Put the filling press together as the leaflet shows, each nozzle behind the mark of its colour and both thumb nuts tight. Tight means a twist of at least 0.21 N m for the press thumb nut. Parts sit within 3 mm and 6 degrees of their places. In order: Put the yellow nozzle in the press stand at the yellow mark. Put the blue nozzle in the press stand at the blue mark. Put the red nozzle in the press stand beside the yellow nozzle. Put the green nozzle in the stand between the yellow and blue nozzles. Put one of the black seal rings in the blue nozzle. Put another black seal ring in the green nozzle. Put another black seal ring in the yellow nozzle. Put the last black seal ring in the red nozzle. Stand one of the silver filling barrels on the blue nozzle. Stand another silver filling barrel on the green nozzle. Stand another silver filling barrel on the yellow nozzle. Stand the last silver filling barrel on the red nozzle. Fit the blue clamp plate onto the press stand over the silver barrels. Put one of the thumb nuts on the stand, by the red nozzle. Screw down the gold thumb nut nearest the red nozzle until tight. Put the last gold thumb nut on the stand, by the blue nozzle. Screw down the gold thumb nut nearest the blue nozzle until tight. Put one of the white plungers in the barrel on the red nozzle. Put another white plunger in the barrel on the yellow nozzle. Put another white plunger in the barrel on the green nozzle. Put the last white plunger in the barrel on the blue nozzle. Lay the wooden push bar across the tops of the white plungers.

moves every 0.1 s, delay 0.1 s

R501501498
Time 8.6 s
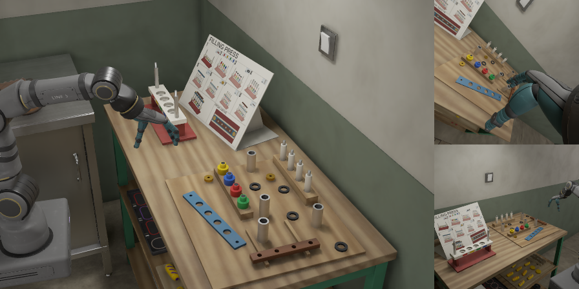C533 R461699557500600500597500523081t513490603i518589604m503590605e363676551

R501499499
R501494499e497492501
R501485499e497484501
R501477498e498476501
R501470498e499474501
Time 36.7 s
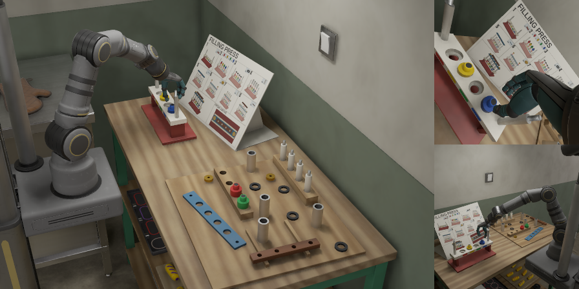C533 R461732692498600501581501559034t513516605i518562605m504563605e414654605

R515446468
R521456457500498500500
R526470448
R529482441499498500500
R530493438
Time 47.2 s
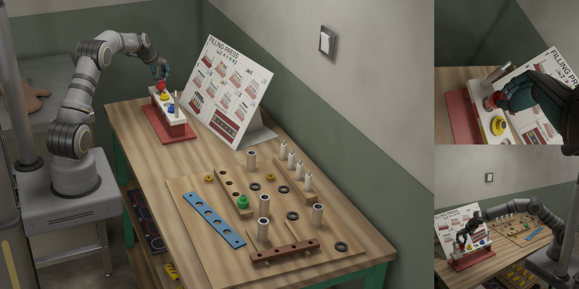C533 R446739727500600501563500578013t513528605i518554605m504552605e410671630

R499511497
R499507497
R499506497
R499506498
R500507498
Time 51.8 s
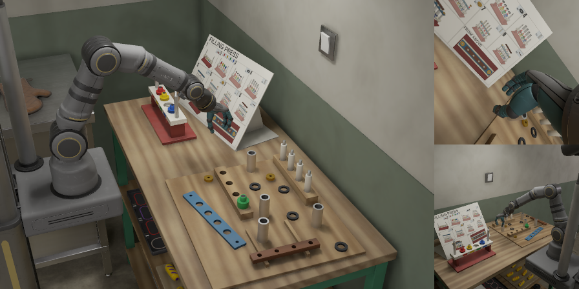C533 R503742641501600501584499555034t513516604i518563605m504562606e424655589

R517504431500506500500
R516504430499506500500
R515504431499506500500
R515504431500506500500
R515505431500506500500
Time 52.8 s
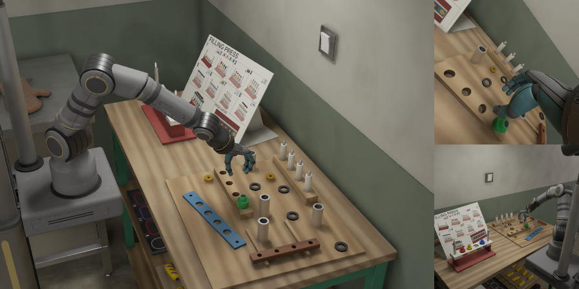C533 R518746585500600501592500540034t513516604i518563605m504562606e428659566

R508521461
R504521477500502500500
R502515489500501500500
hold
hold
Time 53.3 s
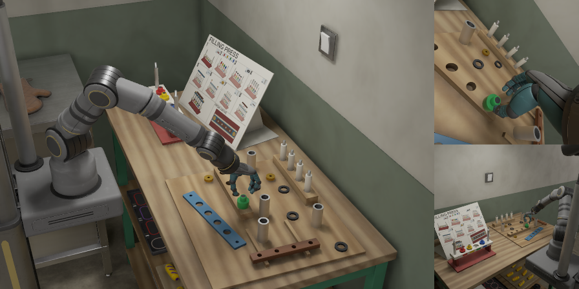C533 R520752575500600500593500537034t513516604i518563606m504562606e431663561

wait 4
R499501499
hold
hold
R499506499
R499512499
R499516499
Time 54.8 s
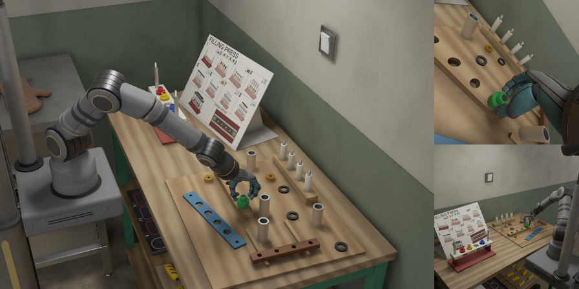C533 R520757575500600500593500537034t513516604i518563605m504562606e433665559

Rt500503500i500497500m500497500
Rt500505500i500494500m500494500
hold
Rt500504500i500494500m500494500
Rt500504500i500494500m500494500
Rt500504500i500494500m500494500
Rt499504500i500494500m500494500
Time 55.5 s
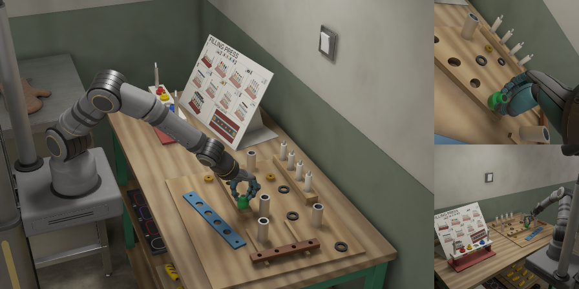C533 R520757575500600500593500537019t513522604i518554606m504553606e433665559

Rt499504500i500494500m500494500
Rt500501499i500498499m500499499
Rt501506498i499496498m500498498
R499502498t501511497i499494497m500498498
Rm500497499
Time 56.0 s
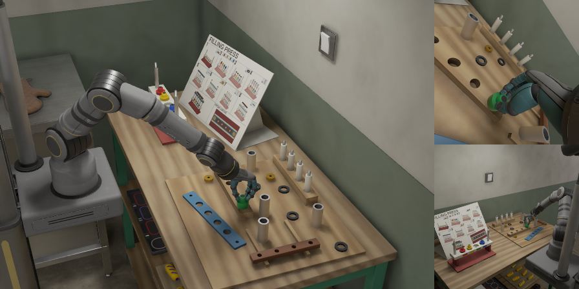C533 R520757575500600500593500537015t513523604i518550605m504550605e433665559

R500500498t500507498i500496498m500498499
R500493498i500496499
R500485499
R499474500
R498465503
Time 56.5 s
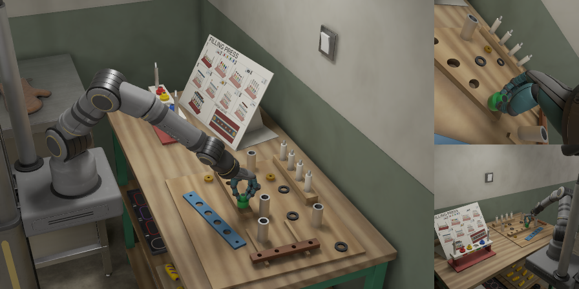C533 R520754575500600500593500537014t513524604i518551605m504551605e432663561

R496457512
R493453525500501500500
R490457541
R487465553
R486475561501501500500
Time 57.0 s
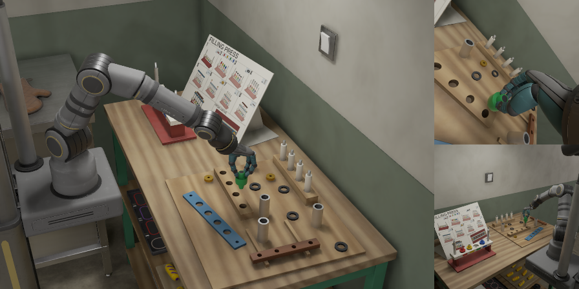C533 R518736585500600499593500536014t513524604i518551605m504551605e423655572

R484482564t501507499i500494498m500497499
R484487565501501500500t501508498
R484489566500501500500t501510498i499493498m500496499
R484489566
R484489566500501500500i499493498
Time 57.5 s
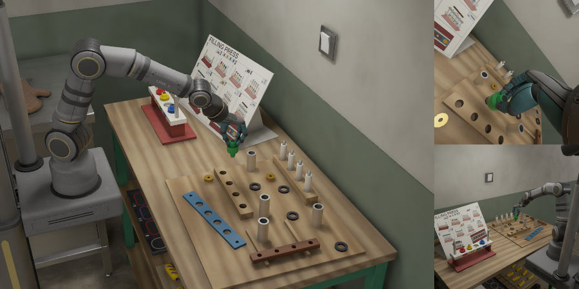C533 R512729614500600500594500534013t513524604i518550605m503550605e418652583

R483490566t501510497m500496498
R483490566501502500500
R481491566
R480492565
R477493564500501500500
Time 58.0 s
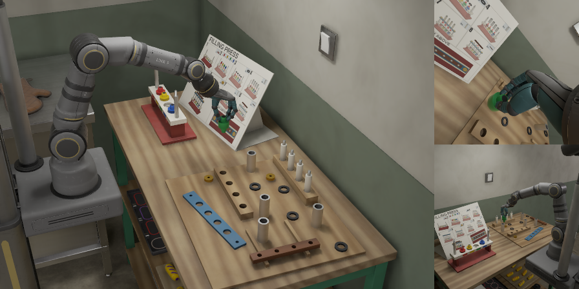C533 R504725643500600500594500533013t513524604i518550605m503550605e417652591

R475494564500501500500
R472495563
R470497562501501500500
R466499559
R461501557501502500500
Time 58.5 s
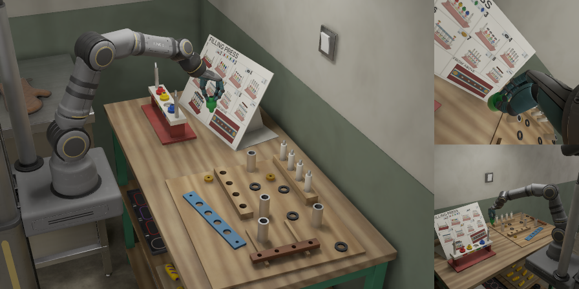C533 R493723671500600500595500531013t513524604i518550605m503550605e419655602

R456505553e502513530
R451509548e499513530
R447512543500501499500e496512529
R444513539
R445516535500501500500
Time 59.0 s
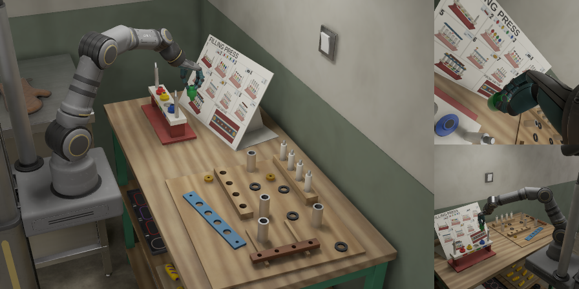C533 R474726693500600500596500529013t513524604i518550605m503550605e417659612

R449519531
R461524523
R473526514
R486520506
Rt500507498i500495498m501498499
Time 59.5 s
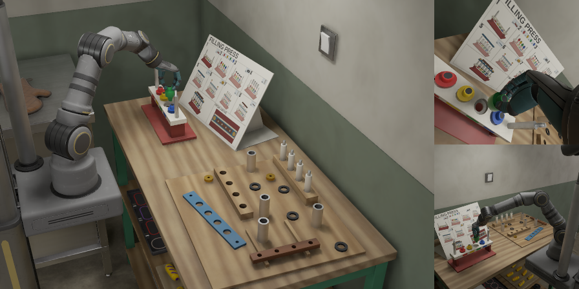C533 R456735704500600499596500529013t513524604i518550605m503550605e415663619

hold
hold
hold
hold
hold
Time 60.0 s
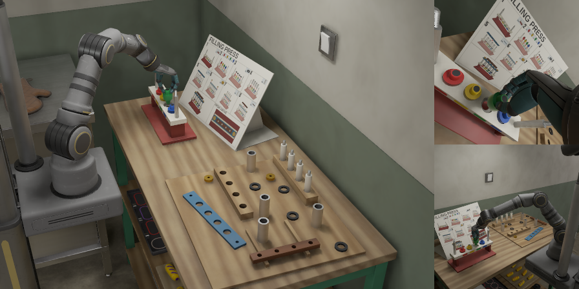C533 R456736705500600500596500529014t512524604i518550605m504551605e415663620

R500500498500501500500
hold
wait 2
R499507498t502508499
R499515499499500500500
R499520499
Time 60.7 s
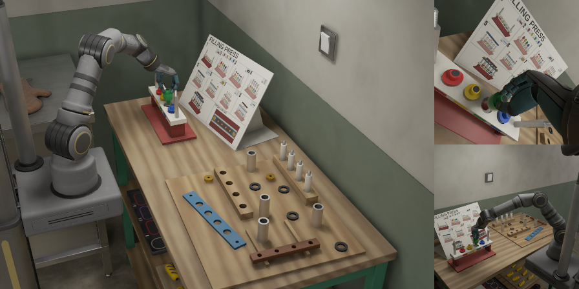C533 R456737705500600499596500528014t513524604i518550605m504550605e415664621

R499519499
R499514498
R499510498
R500509498
R500508498
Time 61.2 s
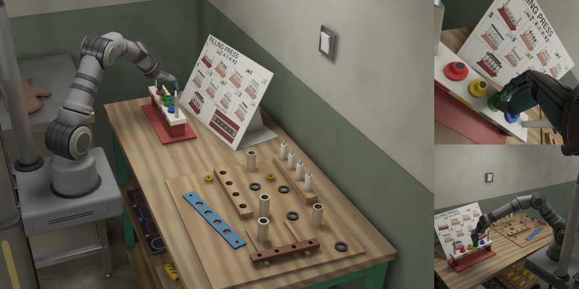C533 R456744705500600498596501528014t513524605i518550605m504550605e415666623

R500506498
hold
hold
hold
Rt500504499i500497500m500499500
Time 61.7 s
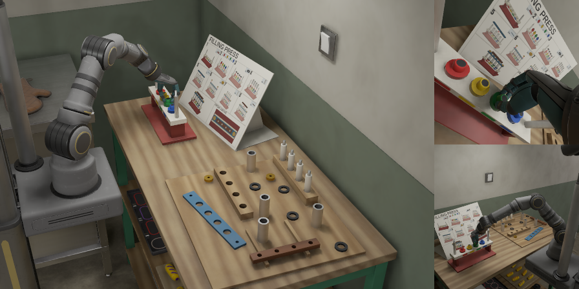C533 R456746705500600498596501528014t513524605i518550605m504550605e416666623

Rt500499500i500499500m500499500
Ri500501500m500501500
Rt500498500i500502500m500502500
Rt500498500i500503500m500503500
Rt500497500i500503500m500503500
Rt500493500i500511500m500509500
Rt500495500i499512500m500509500
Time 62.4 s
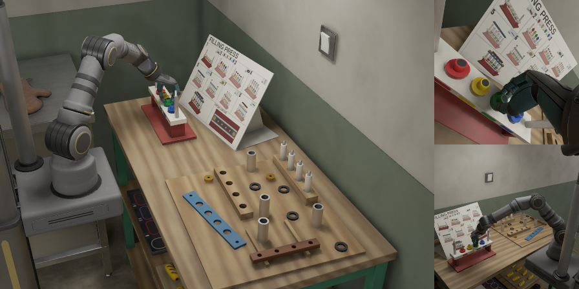C533 R456746705500600498596501528021t513520605i518554606m504554606e416666623

Ri500508500
Ri500502500
hold
hold
R499494498
R500484497
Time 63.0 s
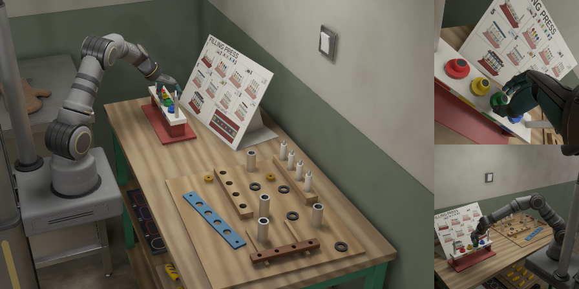C533 R456746705500600498596501528034t513516605i518563606m504562606e415666623

R507474494500501500500
R520467489500504500500
R534468482500506500500
R545472476500508500500
R549481468500509500500
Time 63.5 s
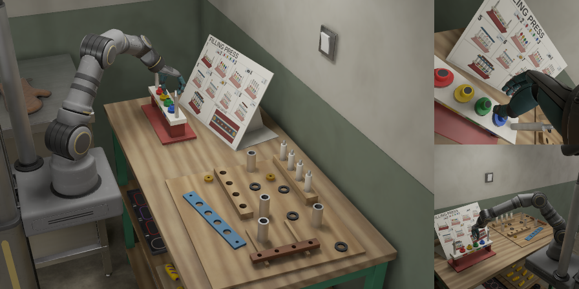C533 R463735702500600498597501523034t513516605i518563606m504562606e417663619

R549490460500510500500
R544500452500510500500
R539508447500509499500
R534513444501509499500
R530517442501509499500
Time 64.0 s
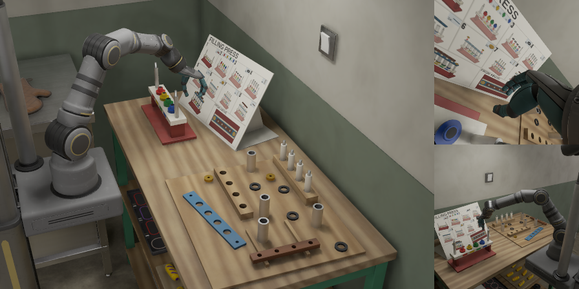C533 R483732684500600498600500510034t513516605i518563606m504563606e420660611

R528520441500510500500
R526522441500510500500
R525523441500510500500
R524523441500509500500
R522526447500508500500
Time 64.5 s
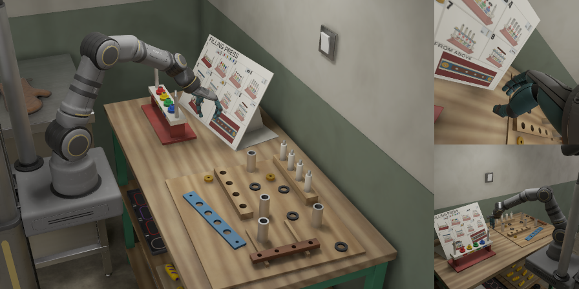C533 R495741660500600499600500496034t513516605i518563606m504563606e421657605

R518531457500507500500e514507500
R512529470500506500500
R505519483
hold
hold
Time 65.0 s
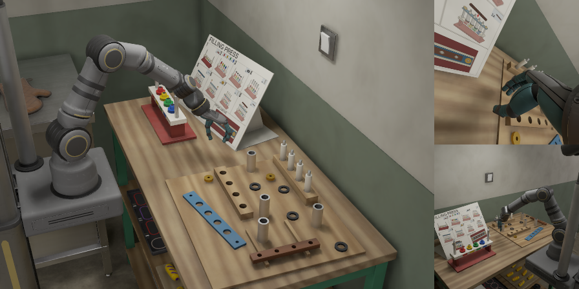C533 R501751645500600499599500487034t513516605i518563606m504563606e425659604

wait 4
R500501499
hold
hold
R499500499
hold
hold
Rt500499500i500501500
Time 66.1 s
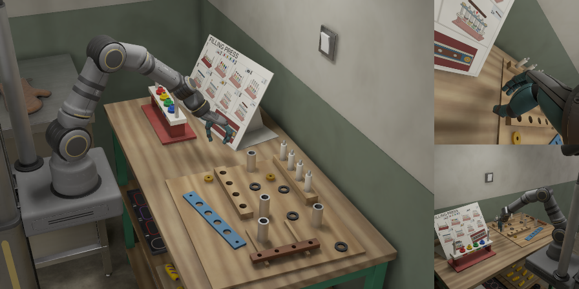C533 R501752646500600499599500487034t513516605i518563606m504563606e425659604

Rt500494501i499508501m500492496
Rt499484501i497517501m500481483
Rt500478499i496521499m501476467
Rt500480498i496518497m502483463
Rt500487497m501493475
Rm500499490
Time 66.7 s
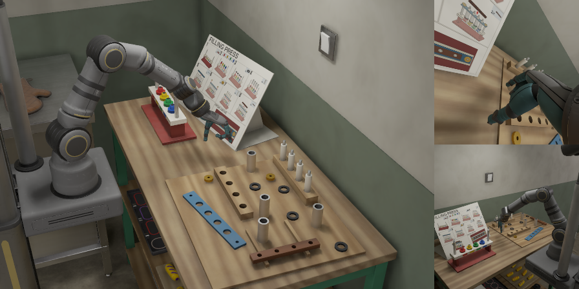C533 R501752646500600499599500487056t513493604i514586605m505537569e425659604

Rm500500496
Rt500499500
R504497492500501500500t500508500i499495501
R513490481500504500500t500513496i499490498
R524489467500506500500t500516490i500489496
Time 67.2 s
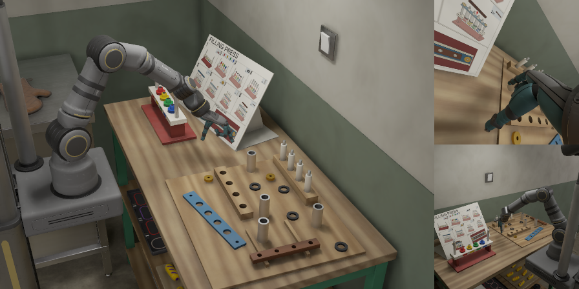C533 R502751645500600499599500486055t512494604i513586605m505537562e425659604

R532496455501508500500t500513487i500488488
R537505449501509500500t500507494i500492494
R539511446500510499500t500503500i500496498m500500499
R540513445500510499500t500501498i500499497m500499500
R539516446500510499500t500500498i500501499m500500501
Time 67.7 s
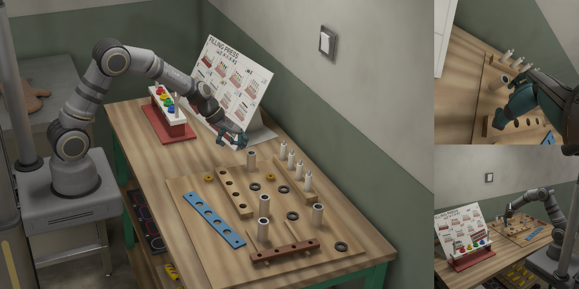C533 R516751626500600499597500474032t512509594i512571597m505537562e432662600

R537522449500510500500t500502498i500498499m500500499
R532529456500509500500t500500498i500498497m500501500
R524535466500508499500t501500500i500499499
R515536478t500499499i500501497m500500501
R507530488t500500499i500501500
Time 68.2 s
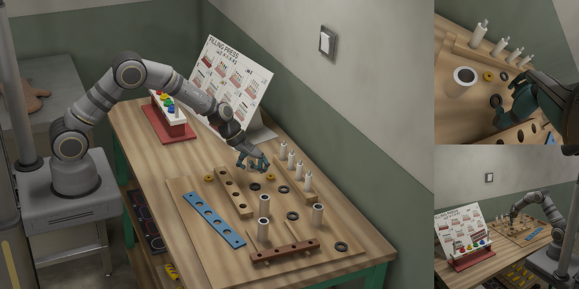C533 R530762607500600499592500461030t513510592i513569593m505537562e443671598

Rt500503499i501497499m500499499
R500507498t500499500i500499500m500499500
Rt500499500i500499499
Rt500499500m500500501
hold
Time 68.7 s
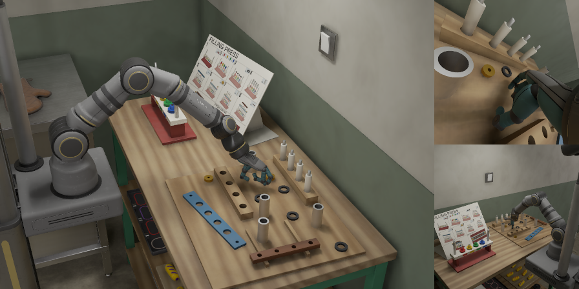C533 R531768606501600499592499460029t513510591i513568592m505536563e445673600

R500499498
R501490492501502500500
R503481483501503500500
R506482467501505500500
R508492456500506500500
R507508459500506501500
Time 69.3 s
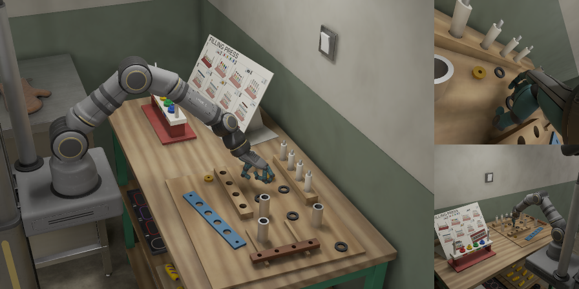C533 R533763599501600500590500457029t513510591i513568592m505536563e445671595

R505519470500505500500
R502518484
hold
hold
hold
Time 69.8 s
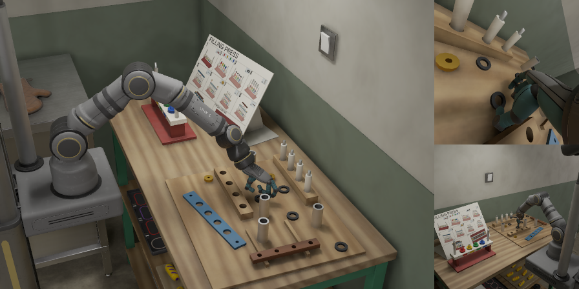C533 R534768589500600500588500452029t513510591i513568592m505536563e447674594

R500501499
hold
R500504500
R499509501e502504503
R498513501e504507505
R498515500
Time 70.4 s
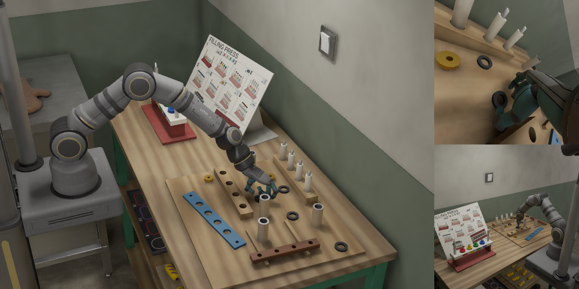C533 R534770590500600500588500452029t513510591i513568592m505536563e448675594

R499512499
hold
hold
Ri500501500
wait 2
Rt501505500i501495500
hold
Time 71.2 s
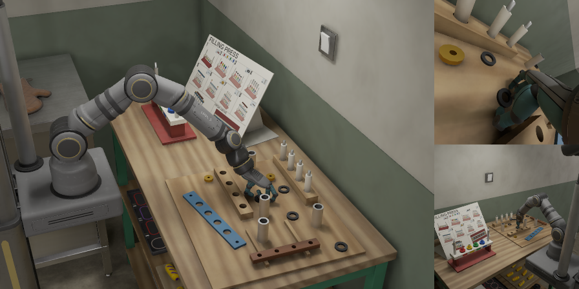C533 R534773590501600500588500452029t513510591i513568591m505536563e449677594

Rt501506500
Ri500495500
Ri500495500
hold
R499503499t501502500i501495500
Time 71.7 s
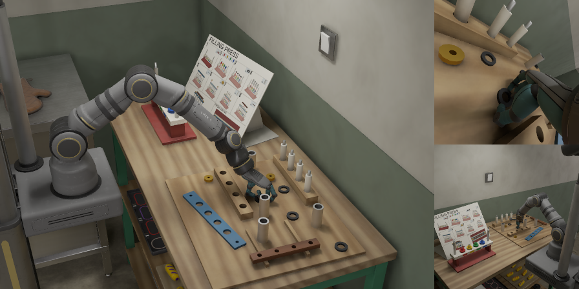C533 R534773590501600500588499452020t513516590i514560591m505536563e449677594

Rt500502499i500496499m500500499
Rt500508498i501492497m500500497
Rt501513497i502488495
R500500499m500500497
R500495499t501514496i502486495m500500497
R498487502
R496476506m500500497
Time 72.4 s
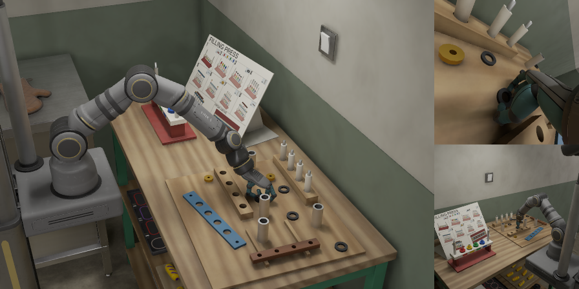C533 R534772590501600500588500452018t514517591i514560591m505536558e448676594

R490469516500499500500
R484465529500498500500
R477465541m500500498
R474465548500498501500
R472466551500498501500
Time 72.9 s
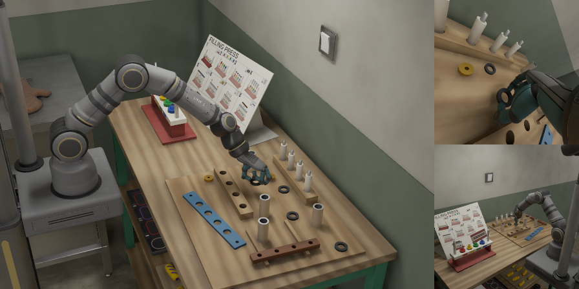C533 R528759601501600500589499454018t514517591i514560591m505536555e439666597

R472467553500497501500m500501498
R471467553
R471467553500498500500
R471467552500498500500
R471467552501498500500
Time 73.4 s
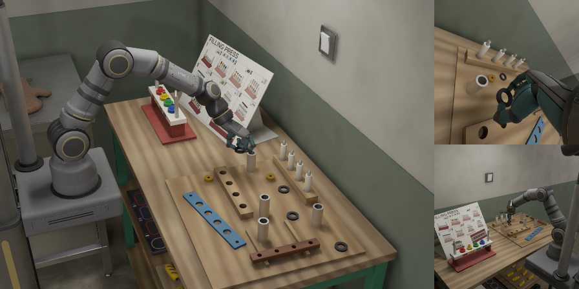C533 R517744624501600500590499457019t514517591i514560591m505537553e428660601

R471467552501497500500
R470468552
R468469552500498500500
R467470552500498501500
R466470551500497501500
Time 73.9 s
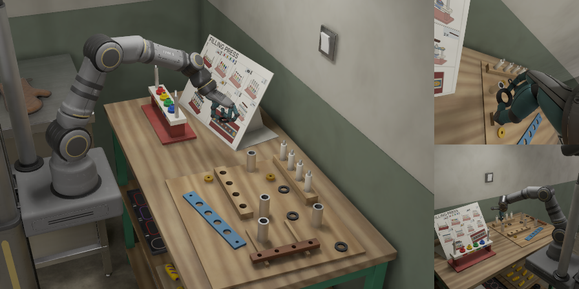C533 R504730647501600500591499459019t514517591i514560591m505537553e421658605

R465472550
R463473550500498500500
R460476550500498500500
R457479548500497500500
R453483546
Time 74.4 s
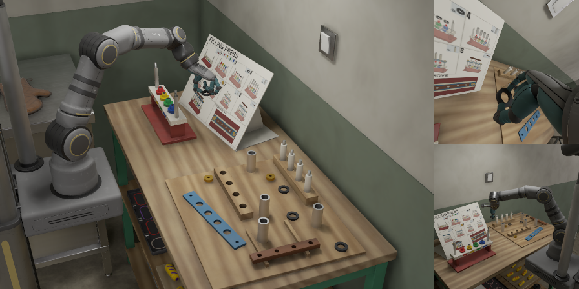C533 R488719670500600500593500463019t514517591i514560591m505537553e418659611

R450491543500498500500e495512524
R448502540500498500500
R452519534500498500500
R459536528500497500500
R469550520
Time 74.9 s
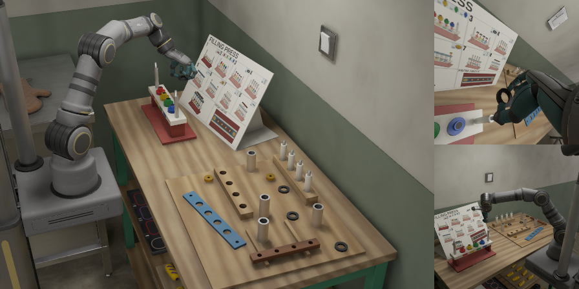C533 R468719688501600500594499466019t514517591i514560591m505537553e415662619

R479557512501498500500
R487556506
R493549501501499500500
R497535499
R499519498
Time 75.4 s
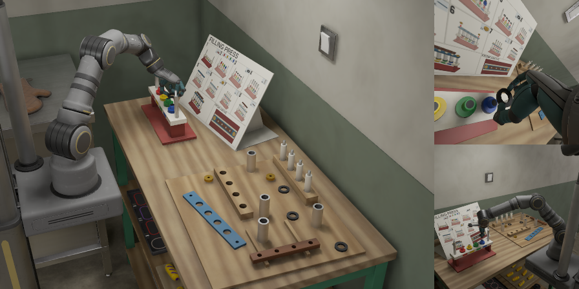C533 R461741693501600500595499468019t514517591i514560591m505537553e415667625

hold
hold
hold
hold
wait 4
R499501497503500500500
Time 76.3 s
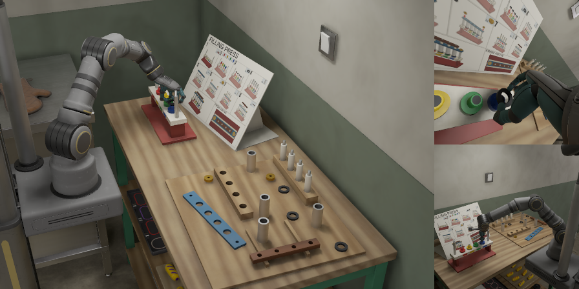C533 R461744693501600500595499468019t514517591i514560591m505537553e415668625

R499503497505500499500
R499504497505500499500
R499505497
R499504498
R499503498
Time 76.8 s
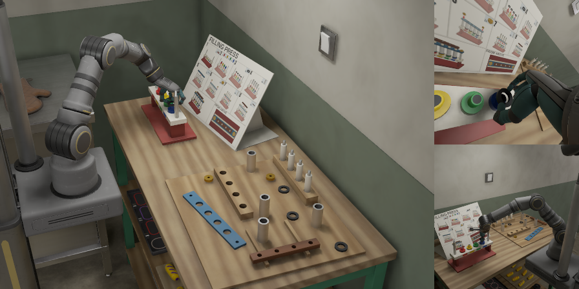C533 R461745693501600505595500468019t514517591i514560591m505537553e415666624

R499504498
R499506498
R500508498
R500508498
R500508498
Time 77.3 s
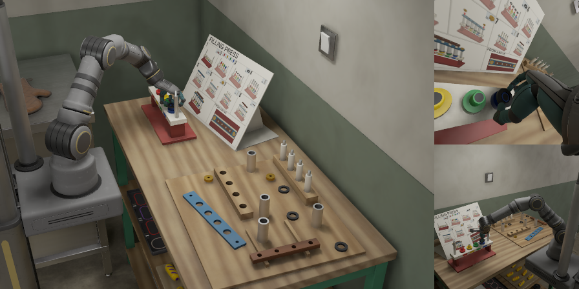C533 R461748693501600505595500468019t514517591i514560591m505537553e415667625

R499506498
R499504498
hold
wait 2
Rt500507498i501492498
Rt500499500i500499500
